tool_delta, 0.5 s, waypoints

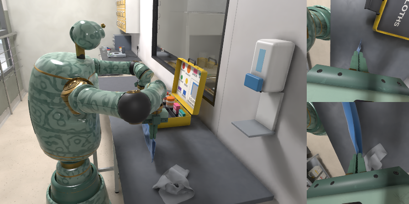R 12 506 844, -3 100 -1, 97 3 26, 3. L -43 506 1082, -4 100 -1, 97 4 26, 2. Base. Camera 663, 1 38 93, 100 -3 0

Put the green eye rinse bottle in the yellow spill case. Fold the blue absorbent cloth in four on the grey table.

R501457499514500500497 L500458500515500500498 B500500500
